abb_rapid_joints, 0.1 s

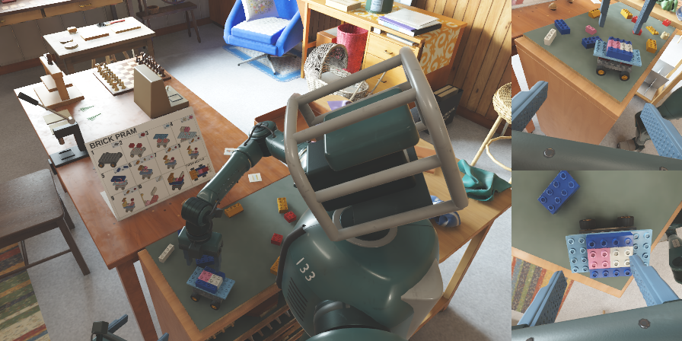R joints 63 58 -85 118 -112 80 -18, 375 -230 140, 1 0 -100, -98 20 -1, 75. L joints 57 19 -75 55 129 -69 84, 485 -21 149, -30 -84 -45, -94 34 0, 110. Torso joints 461. Base. Camera 169 450 1055, 6 -77 -64, -100 -7 -1
T_ROB_R: MoveAbsJ [62.6,57.7,-84.8,117.6,-111.9,80.4,-17.7], vmax, fine, tool0;
T_ROB_R: g_MoveTo 74.7;
T_ROB_L: MoveAbsJ [57.2,18.6,-75.3,55.2,129.2,-69.0,83.5], vmax, fine, tool0;
T_ROB_L: g_MoveTo 110.0;
Set_torso [460.6];
Set_base [0.0,0.0,0.0];

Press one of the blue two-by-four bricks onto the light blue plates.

T_ROB_R: MoveAbsJ [61.8,63.3,-85.8,112.5,-110.1,75.3,-41.4], vmax, fine, tool0;
T_ROB_L: MoveAbsJ [56.9,18.6,-75.4,55.9,129.0,-68.4,83.8], vmax, fine, tool0;
